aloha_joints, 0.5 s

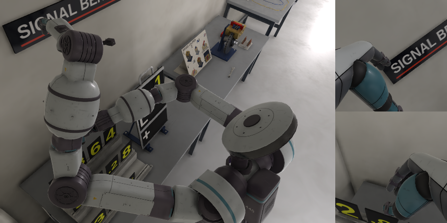R joints 109 -2 -95 79 59 -54 88, 714 404 388, -10 41 -91, 97 23 0, 26, tips 21 35 153, 30 82 155, 6 81 155. L joints 120 46 -36 94 55 -98 28, 717 338 962, 49 1 -87, -87 0 -49, 119, tips 21 14 152, 30 -130 154, 6 -130 154. Torso joints 509. Camera -5 595 1511, 40 -50 -77, -68 -73 11
[2.087, 0.797, -0.636, 1.641, 0.954, -1.712, 0.484, 1.00, 0.021, 0.014, 0.152, 0.030, -0.130, 0.154, 0.006, -0.130, 0.154, 1.900, -0.030, -1.652, 1.386, 1.023, -0.935, 1.541, 0.22, 0.021, 0.035, 0.153, 0.030, 0.082, 0.155, 0.006, 0.081, 0.155, 0.509]

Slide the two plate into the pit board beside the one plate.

[2.089, 0.795, -0.637, 1.641, 0.953, -1.713, 0.484, 1.00, 0.021, 0.014, 0.152, 0.030, -0.130, 0.154, 0.006, -0.130, 0.154, 1.825, -0.237, -1.642, 1.211, 0.928, -0.956, 1.581, 0.22, 0.022, 0.035, 0.153, 0.030, 0.082, 0.155, 0.006, 0.081, 0.155, 0.509]
